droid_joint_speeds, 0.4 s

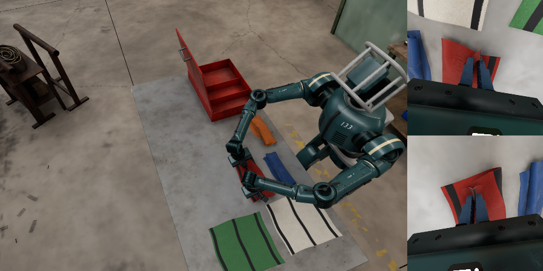R joints 82 17 -96 63 101 -94 -44, 497 -102 21, -34 -1 -94, -94 1 34, 6. L joints 82 12 -95 57 101 -94 -46, 506 81 22, -34 -1 -94, 94 -1 -34, 10. Torso joints 338. Base. Camera 951 616 1319, -19 -59 -78, -94 34 -3

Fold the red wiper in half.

[0.00, 0.00, 0.00, 0.00, 0.00, 0.00, 0.00, 0.91, 0.00, 0.00, 0.00, -0.01, 0.00, 0.00, 0.00, 0.92, 0.000, 0.000, 0.000, 0.000]
